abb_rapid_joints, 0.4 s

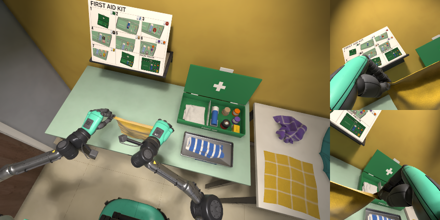R joints 71 26 -54 114 12 -106 63, 559 -84 324, 41 -11 -91, 88 -23 42, 0, tips 19 44 124, 17 53 126, 5 41 122, -13 47 122, -28 49 109. L joints 68 71 -61 130 17 -44 80, 554 155 325, 64 -30 -71, -73 5 -68, 0, tips 13 -43 124, 19 -51 126, 3 -48 125, -13 -47 122, -27 -49 109. Torso joints 272. Base. Camera 272 -130 1019, 48 7 -87, 24 -97 5
T_ROB_R: MoveAbsJ [71.3,25.8,-54.0,113.7,11.7,-105.6,63.3], vmax, fine, tool0;
T_ROB_R: g_MoveTo 0.0;
T_ROB_R: Set_thumb [19.2,44.0,124.2];
T_ROB_R: Set_index [16.6,53.5,126.2];
T_ROB_R: Set_middle [4.8,41.1,122.2];
T_ROB_R: Set_ring [-12.9,47.1,122.0];
T_ROB_R: Set_little [-27.8,49.1,109.1];
T_ROB_L: MoveAbsJ [68.2,70.5,-61.3,129.6,16.7,-43.9,79.8], vmax, fine, tool0;
T_ROB_L: g_MoveTo 0.0;
T_ROB_L: Set_thumb [13.3,-42.7,124.3];
T_ROB_L: Set_index [19.3,-51.3,125.8];
T_ROB_L: Set_middle [3.0,-48.0,125.2];
T_ROB_L: Set_ring [-12.8,-46.7,121.8];
T_ROB_L: Set_little [-27.3,-48.9,109.4];
Set_torso [271.6];
Set_base [0.0,0.0,0.0];

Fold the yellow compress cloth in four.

T_ROB_R: Set_thumb [17.9,68.7,112.3];
T_ROB_R: Set_index [19.6,34.8,118.9];
T_ROB_R: Set_middle [4.5,39.8,120.9];
T_ROB_R: Set_ring [-12.9,47.4,122.0];
T_ROB_R: Set_little [-27.8,49.9,109.1];
T_ROB_L: MoveAbsJ [68.3,70.5,-61.3,129.6,16.7,-43.9,79.8], vmax, fine, tool0;
T_ROB_L: Set_thumb [18.3,-69.4,112.3];
T_ROB_L: Set_index [19.6,-34.8,119.0];
T_ROB_L: Set_middle [4.5,-40.6,121.2];
T_ROB_L: Set_ring [-12.8,-46.6,121.8];
T_ROB_L: Set_little [-27.1,-49.6,109.4];
Set_base [-0.1,0.1,0.0];
